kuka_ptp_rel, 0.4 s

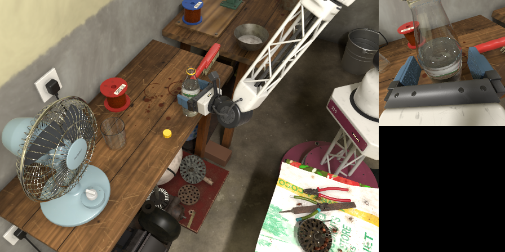R joints -4 6 46 97 -112 69 -28, 812 -109 105, 54 -83 -14, -84 -55 0, 94. Camera 1063 675 928, -19 -60 -78, -96 29 1

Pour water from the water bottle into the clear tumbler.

PTP_REL {A1 0.22, A2 0.26, A3 -0.04, A4 -0.28, A5 -0.14, A6 -0.12, A7 -0.03}
GRIP(56.7)
